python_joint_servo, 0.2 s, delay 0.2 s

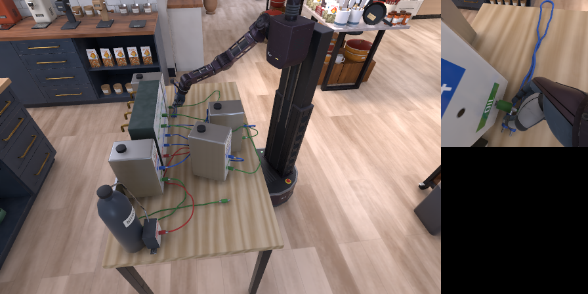R joints 38 23 -24 48 20 -58 139, 628 -305 910, 71 31 -63, -30 -68 -67, 16, tips 12 19 105, 13 60 105, 5 36 62, -9 34 55, -18 33 50. Torso joints 851. Base. Camera 947 964 1830, -32 -62 -71, -88 47 0
arm.servo_j([0.665, 0.396, -0.411, 0.831, 0.357, -1.012, 2.425])
arm.gripper.move(0.016)
arm.move_thumb(0.012, 0.019, 0.105)
arm.move_index(0.013, 0.060, 0.105)
arm.move_middle(0.005, 0.036, 0.062)
arm.move_ring(-0.009, 0.034, 0.055)
arm.move_little(-0.018, 0.033, 0.050)
torso.move(0.851)
base.move(0.000, 0.000, 0.000)

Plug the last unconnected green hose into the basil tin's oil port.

arm.servo_j([0.608, 0.417, -0.405, 0.925, 0.351, -1.026, 2.443])
arm.move_thumb(0.011, 0.019, 0.104)
arm.move_index(0.012, 0.059, 0.105)
